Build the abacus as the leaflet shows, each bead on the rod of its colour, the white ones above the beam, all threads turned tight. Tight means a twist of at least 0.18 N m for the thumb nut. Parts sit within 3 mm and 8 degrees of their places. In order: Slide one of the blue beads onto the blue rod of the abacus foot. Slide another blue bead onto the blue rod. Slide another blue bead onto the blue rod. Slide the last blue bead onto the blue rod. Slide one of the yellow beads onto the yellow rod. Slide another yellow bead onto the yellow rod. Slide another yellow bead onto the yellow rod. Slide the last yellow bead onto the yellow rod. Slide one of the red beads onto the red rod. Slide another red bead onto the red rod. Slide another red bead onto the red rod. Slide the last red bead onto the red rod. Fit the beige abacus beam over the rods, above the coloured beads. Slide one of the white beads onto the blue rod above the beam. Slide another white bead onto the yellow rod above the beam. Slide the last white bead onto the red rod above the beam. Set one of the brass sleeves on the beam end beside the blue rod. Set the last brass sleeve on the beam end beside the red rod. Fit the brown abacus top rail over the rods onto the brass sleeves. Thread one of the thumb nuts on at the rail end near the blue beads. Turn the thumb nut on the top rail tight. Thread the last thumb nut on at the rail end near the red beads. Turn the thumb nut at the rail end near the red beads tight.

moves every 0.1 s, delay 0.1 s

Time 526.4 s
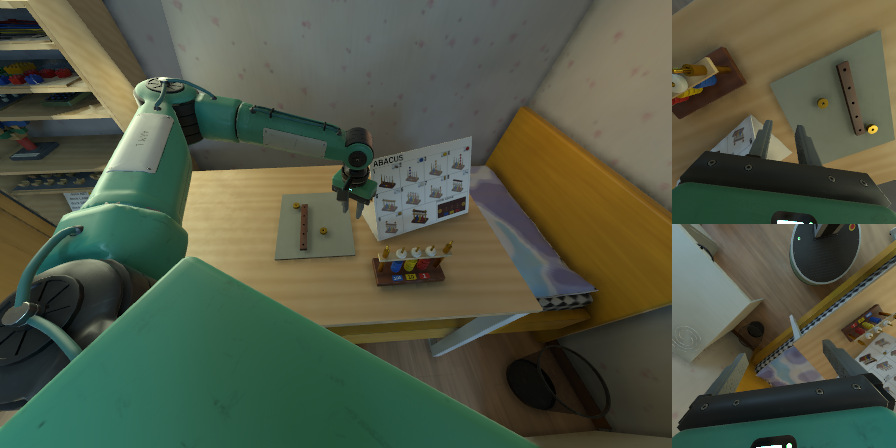C551 R630553254500600499411500546110e639516163 L512627363500600500413500550034e423551361 E527551

L464515513500483501500e473505491
L464516513500482501500e473505490
L465517513501482500500e473508489
L466519512500482500500e476509490
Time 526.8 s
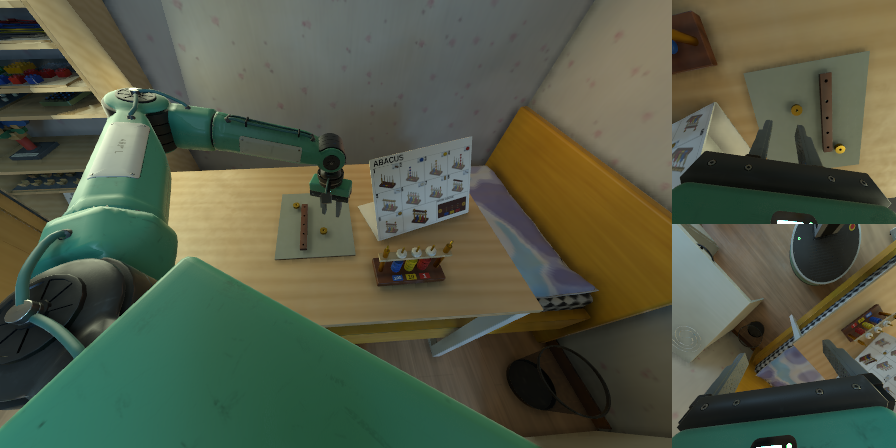C551 R630552254500600499411500546110e639516163 L496634370500600500403500525034e410553357 E527551

L466520512500483500500e477507489
L466523513500485500500e479507489
L467524512500487500500
L472522511501491500500
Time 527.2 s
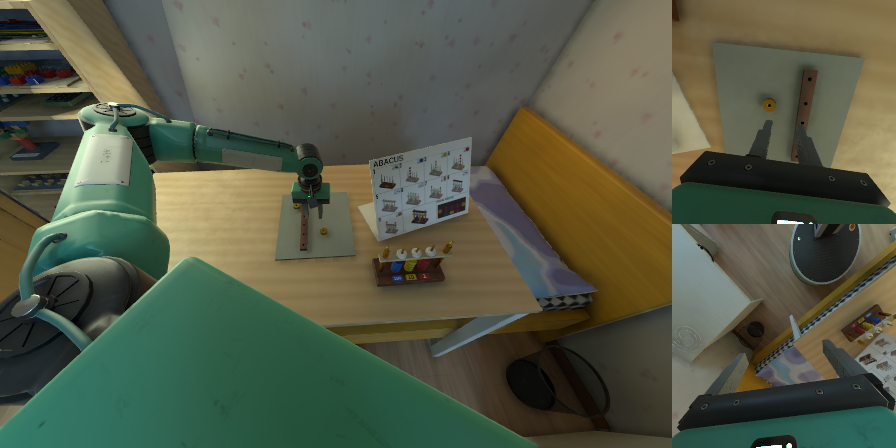C551 R630553254500600499411500546110e639516163 L482644375500600499400500501034e399558351 E527551

L477519508
L484513505500499500500
L491508502
L496504501
